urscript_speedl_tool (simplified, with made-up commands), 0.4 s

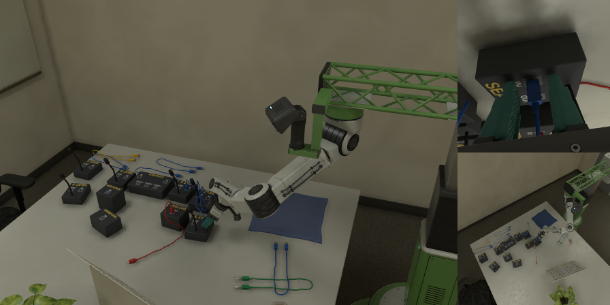R -133 1246 1497, -53 84 14, -26 0 -97, 34. Base. Camera 1314, -2 51 86, 100 3 0

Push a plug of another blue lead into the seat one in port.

speedl(in_tool([-0.009, 0.000, -0.082, 0.00, 0.00, 0.00]), a=5)
rq_move(163)
set_base([0.000, 0.000, 0.000])
